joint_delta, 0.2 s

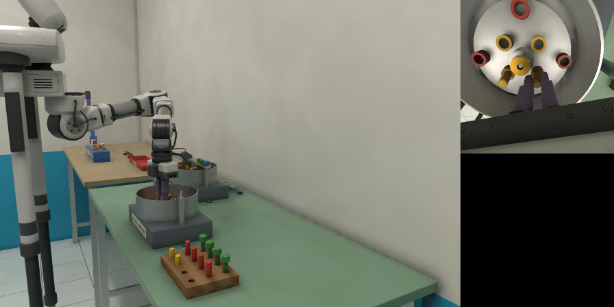R joints -28 101 96 132 85 77 54, 521 -220 939, -1 -1 -100, 39 -92 0, 13. Torso joints 688. Base. Camera 312 -1386 1290, 35 92 -17, 94 -35 1

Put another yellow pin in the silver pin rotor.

R500499501500502499500487 B500500500
